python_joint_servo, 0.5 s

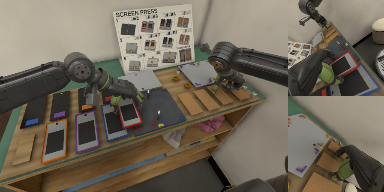R joints 93 76 -96 109 57 -106 117, 412 -491 42, 0 -1 -100, 2 -100 1, 61, tips 15 9 124, 23 85 126, 6 85 125, -10 40 67, -21 39 60. L joints 88 20 -87 96 99 -56 -18, 424 -77 62, 0 -1 -100, 1 100 -1, 63, tips 15 -8 125, 24 -86 125, 7 -86 125, -10 -42 56, -22 -42 51. Torso joints 295. Base. Head -19 46. Camera 98 -28 465, 66 -22 -72, -32 -95 0
right.servo_j([1.616, 1.331, -1.673, 1.894, 0.987, -1.842, 2.051])
right.gripper.move(0.061)
right.move_thumb(0.015, 0.009, 0.124)
right.move_index(0.023, 0.085, 0.126)
right.move_middle(0.006, 0.085, 0.125)
right.move_ring(-0.010, 0.040, 0.067)
right.move_little(-0.021, 0.039, 0.060)
left.servo_j([1.536, 0.352, -1.515, 1.669, 1.734, -0.982, -0.316])
left.gripper.move(0.063)
left.move_thumb(0.015, -0.008, 0.125)
left.move_index(0.024, -0.086, 0.125)
left.move_middle(0.007, -0.086, 0.125)
left.move_ring(-0.010, -0.042, 0.056)
left.move_little(-0.022, -0.042, 0.051)
torso.move(0.295)
base.move(0.000, 0.000, 0.000)
head.move(-0.330, 0.801)

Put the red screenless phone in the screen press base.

right.servo_j([1.616, 1.330, -1.673, 1.896, 0.987, -1.844, 2.053])
right.move_index(0.024, 0.084, 0.126)
left.servo_j([1.515, 0.199, -1.526, 1.546, 1.683, -0.958, -0.285])
left.gripper.move(0.048)
left.move_thumb(0.016, -0.028, 0.123)
left.move_index(0.023, -0.075, 0.125)
left.move_middle(0.006, -0.075, 0.123)
left.move_ring(-0.010, -0.042, 0.057)
